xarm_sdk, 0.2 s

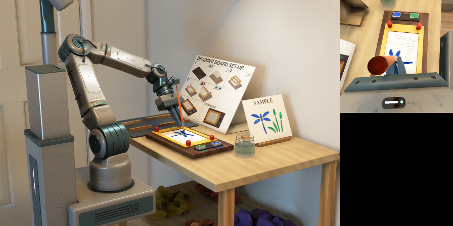R 415 106 70, 15 -57 -81, -97 -25 0, 6. Base. Camera -645 -1563 631, 50 83 -25, 85 -52 -1
arm.set_servo_cartesian([415.2, 106.4, 69.6, -179.9, -36.1, -75.7])
arm.set_gripper_position(48)
base.move(0.0, 0.0, 0.0)

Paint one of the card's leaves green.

arm.set_servo_cartesian([415.5, 106.9, 68.8, -179.8, -35.8, -75.7])
arm.set_gripper_position(0)
base.move(0.0, 0.1, 0.0)
